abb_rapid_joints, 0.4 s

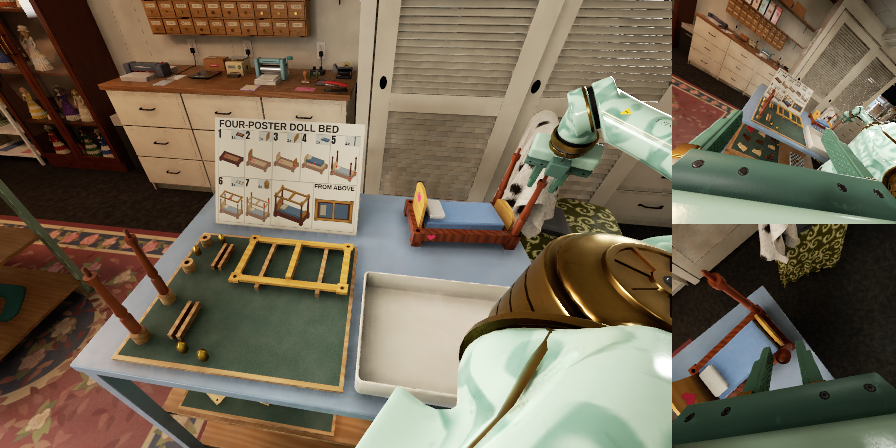R joints 103 124 -89 89 -139 94 19, 151 -788 201, 7 -40 -91, -99 -15 -1, 32. L joints -3 52 56 111 -80 104 -55, 353 405 369, 49 -86 -14, -78 -51 36, 110. Torso joints 318. Base. Head -48 40. Camera 130 -63 544, 51 -57 -64, -74 -67 0
T_ROB_R: MoveAbsJ [103.4,124.2,-88.7,89.3,-138.6,94.3,18.6], vmax, fine, tool0;
T_ROB_R: g_MoveTo 31.9;
T_ROB_L: MoveAbsJ [-3.2,51.7,55.6,111.3,-80.5,103.8,-54.5], vmax, fine, tool0;
T_ROB_L: g_MoveTo 110.0;
Set_torso [318.3];
Set_base [0.0,0.0,0.0];
Set_head [-48.0,39.9];

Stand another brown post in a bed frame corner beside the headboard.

T_ROB_R: MoveAbsJ [102.9,124.2,-87.9,89.4,-138.5,94.8,18.4], vmax, fine, tool0;
T_ROB_R: g_MoveTo 45.6;
Set_base [-0.1,-0.2,0.0];
